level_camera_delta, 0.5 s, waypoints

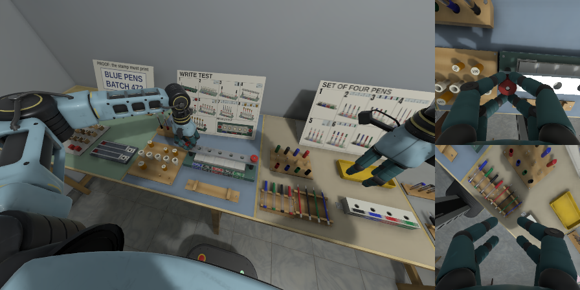R 356 310 177, 0 100 0, 82 0 57, 30, tips 19 -23 131, 19 23 131, -19 24 131, -19 -23 131. L -124 468 395, 0 100 -1, 98 0 -19, 3, tips 19 9 129, 19 -10 130, -19 -3 129, -19 4 129. Base. Head 15 50. Camera 568, 0 77 64, 100 0 0

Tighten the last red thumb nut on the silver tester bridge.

R500500500500500500501t500499501i500501500m500500500r500500500 L500499502501571500497t499490495i500519490m500514492r500485491 B500500500 E500500
